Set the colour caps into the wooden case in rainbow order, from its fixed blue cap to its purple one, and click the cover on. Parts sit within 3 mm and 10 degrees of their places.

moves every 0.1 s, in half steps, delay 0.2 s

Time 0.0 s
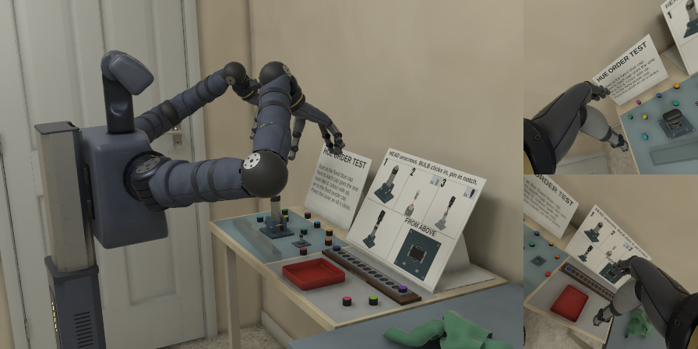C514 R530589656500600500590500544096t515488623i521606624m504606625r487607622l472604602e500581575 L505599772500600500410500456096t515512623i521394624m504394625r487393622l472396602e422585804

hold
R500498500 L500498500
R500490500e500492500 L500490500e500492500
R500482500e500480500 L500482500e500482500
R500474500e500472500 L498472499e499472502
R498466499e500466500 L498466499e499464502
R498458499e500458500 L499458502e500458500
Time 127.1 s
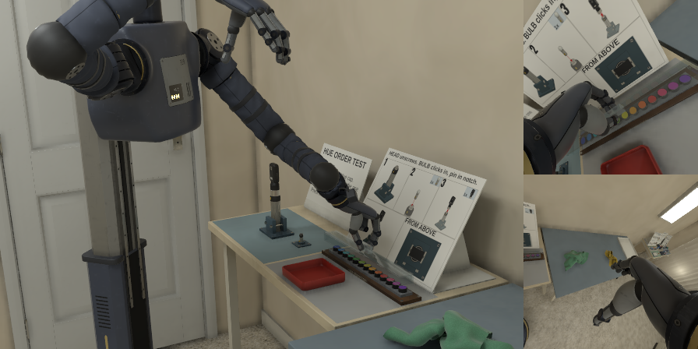C514 R498521562500600500592500461096t515488623i521606624m504606625r487607622l472604602e417513532 L562653659500600500408500461008t516463623i523440625m507440624r490457556l478458551e511594725

hold
hold
hold
L500500500
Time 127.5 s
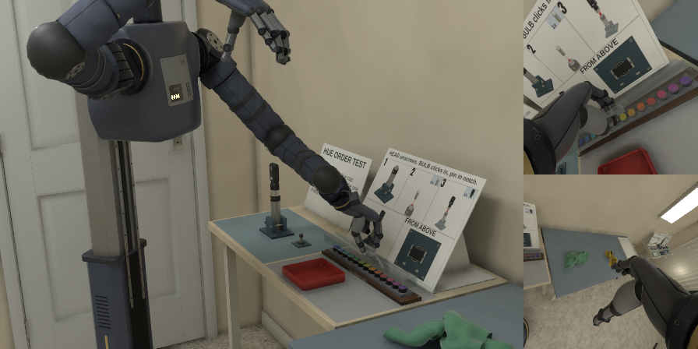C514 R498521562500600500592500461096t515488623i521606624m504606625r487607622l472604602e417513532 L563654658500600501408500460008t516463623i523440625m505441624r490457556l478458551e511594723

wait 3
L500502500500504500500
L503506499500506500500
L507510499498504508500
L511512501496500516500
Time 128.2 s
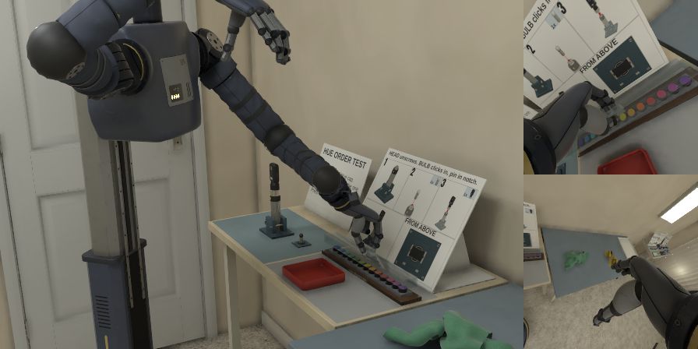C514 R498521562500600500592500461096t515488623i521606624m504606625r487607622l472604602e417513532 L563654658500600501408500461008t516463623i523440625m505441624r490457556l478458551e511594723

L511510501494500515500
L508510502497500510500
L505506503
L500504500499500502500
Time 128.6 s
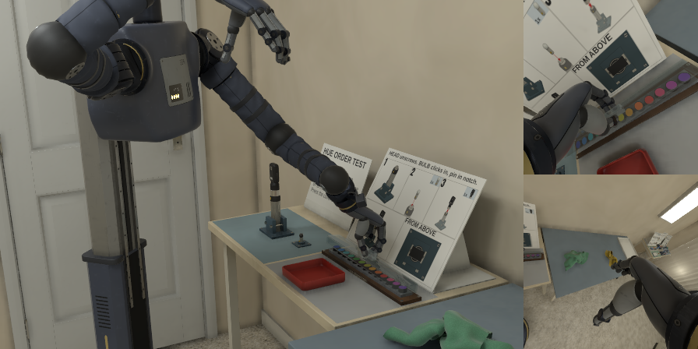C514 R498521562500600500592500461096t515488623i521606624m504606625r487607622l472604602e417513532 L564657658491600498408491462008t516463623i523440625m505441624r490457556l478458551e512594722

L496502503
L497502505
L497502505498500499500
L496502503496500498500
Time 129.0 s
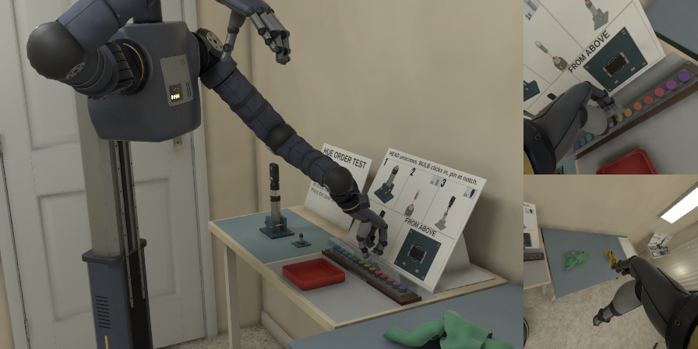C514 R498521562500600500592500461096t515488623i521606624m504606625r487607622l472604602e417513532 L565658658489599498408489462008t516463623i523440625m505441624r490457556l478458551e512594722

L494502499496500498500
L493502496499500497500
L491502495504500493500
L489502494506500488500
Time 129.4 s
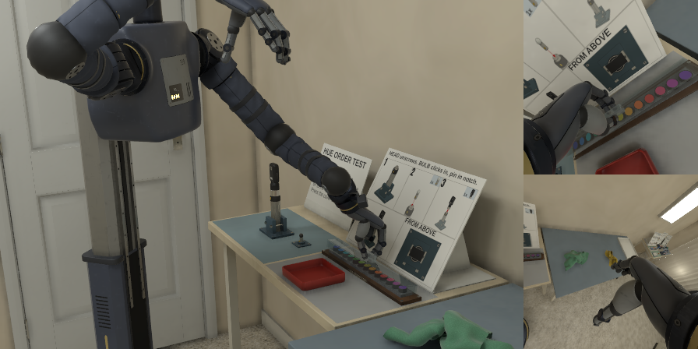C514 R498521562500600500592500461096t515488623i521606624m504606625r487607622l472604602e417513532 L564659659490599496408489463008t516463623i523440625m505441624r490457556l478458551e511594724

L491502495508500484500
L495502497507500483500
L496504498
L500504500
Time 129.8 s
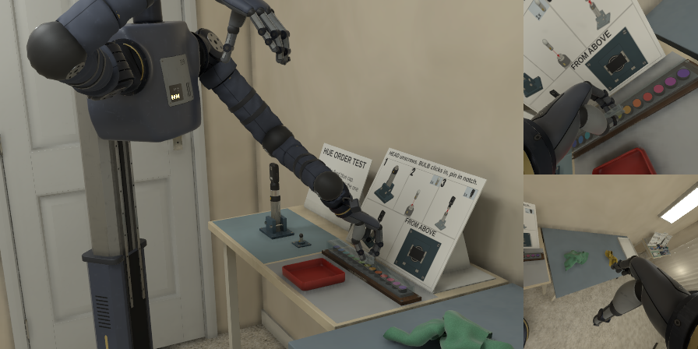C514 R498521562500600500592500461096t515488623i521606624m504606625r487607622l472604602e417513532 L563659658499600500407499463008t515464623i523440625m505441624r490457556l478458551e510596723

L500504500
hold
hold
hold
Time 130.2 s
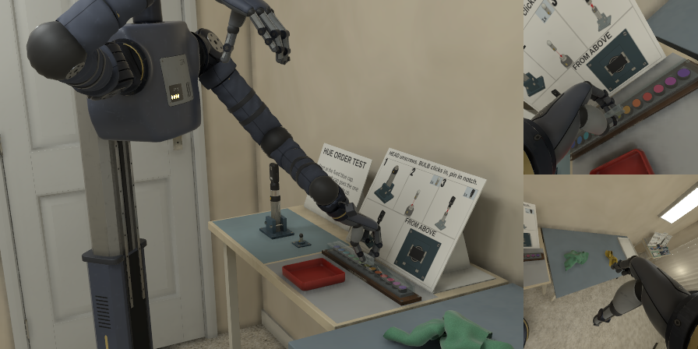C514 R498521562500600500592500461096t515488623i521606624m504606625r487607622l472604602e417513532 L563660658503600501407503463008t515463623i523440625m505441624r490457556l478458551e509596722

hold
L500504500
L500508500e504498497
L500512500e504498497
L500516500
L500518500
L500522500502500501500
hold
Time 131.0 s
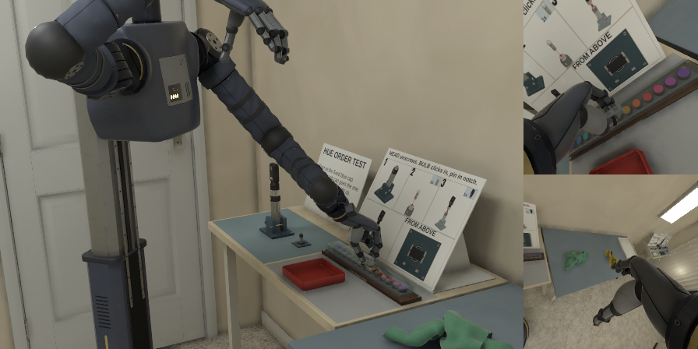C514 R497521563500600500592500461096t515488623i521606624m504606625r487607622l472604602e417513532 L563661658503600501407503462008t515463623i523440624m505441624r490457556l478458551e510596722

Lt504472486m500513494
L500514500
L500506500
L500500500
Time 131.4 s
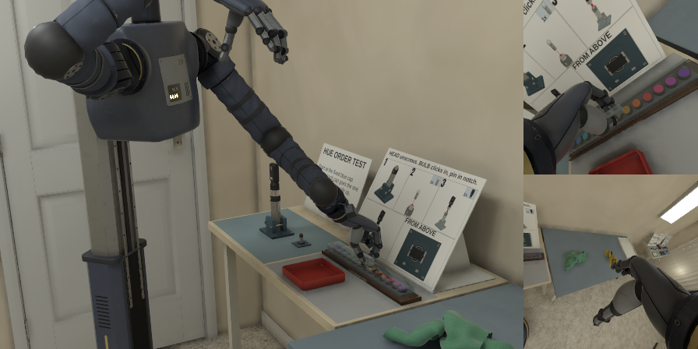C514 R497521563500600500592500461096t515488623i521606624m504606625r487607622l472604602e417513532 L563661658504600501407504462008t515463622i523440624m505441624r490457556l478458551e509596722

L500496500
L500494500
L500492500
hold
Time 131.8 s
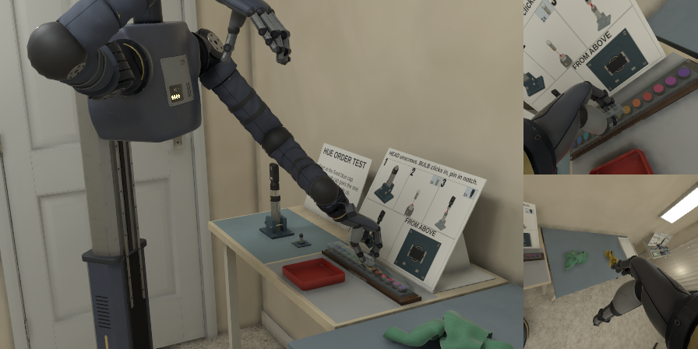C514 R498521562500600500592500461096t515488623i521606624m504606625r487607622l472604602e417513532 L563661658503600501407503462008t515463622i523440625m505440624r490457556l478458551e509596722

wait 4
L501496498t501485495i499507498m500507497
L500500500t500499500i500500501m500501500
Lt500501500i500498500m500498500
L498498499t500502500i500497500m500497500
L498488499t500503499i500496499m500496499
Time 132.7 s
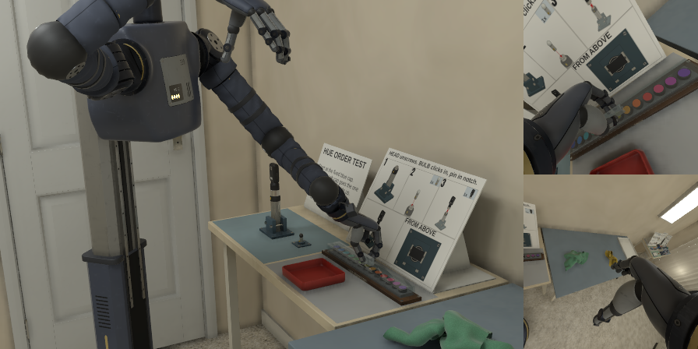C514 R498521562500600500592500461096t515488623i521606624m504606625r487607622l472604602e417513532 L563660658503600501407503462010t515465623i523439625m505440625r490457556l478458551e509596722

L497472501t500509500i500492500m500493500r500501502l500501501
L489456503t500509501i500494500m501494501r500503503l501502505
L479444505500502500500t500507501m501495501r500502506l500501504e509490522
L461432507500506500500t500504501i501499500r500501504l501502504e507488531
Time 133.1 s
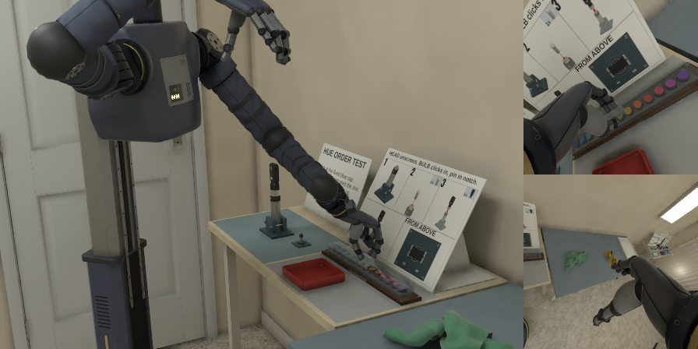C514 R498521562500600500592500461096t515488623i521606624m504606625r487607622l472604602e417513532 L562658658503600501407503462016t515467623i523436625m505436624r490457556l478458551e510595723

L449424507500506500500l500501504e504492531
L447432506501500503500r500500502l501501504
L458444503501494503500r500500502l500500503
L471462499r500500502
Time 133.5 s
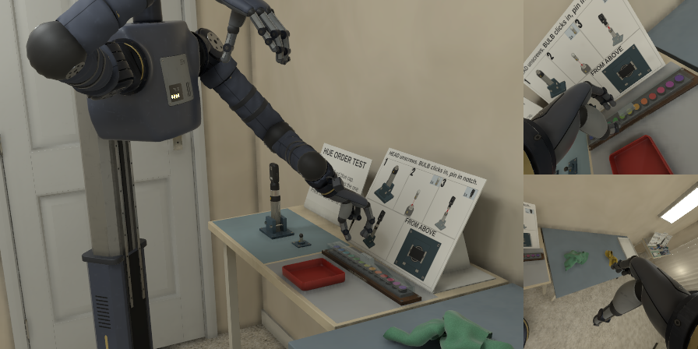C514 R498521562500600500592500461096t515488623i521606624m504606625r487607622l472604602e417513532 L556645659504600501406504465031t515476624i524430625m506430625r490460561l479461556e511593729

L481478497r500500502
L492490498r500500502
Lr500500502
Li500499500
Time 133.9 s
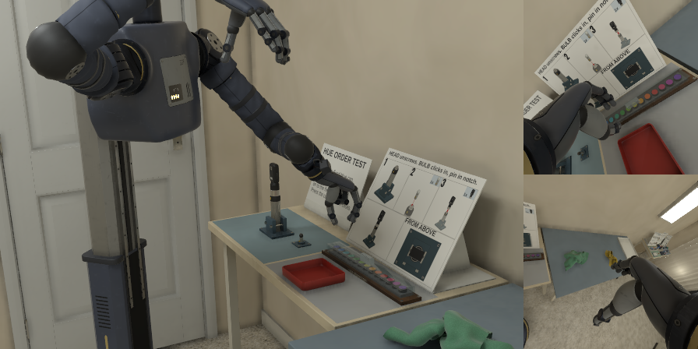C514 R497521562500600500592500461096t515488623i521606624m504606625r487607622l472604602e417513532 L548634659503600501407503463032t515477624i524430625m506430625r490460564l478461559e511594729

hold
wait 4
L499500502
hold
hold
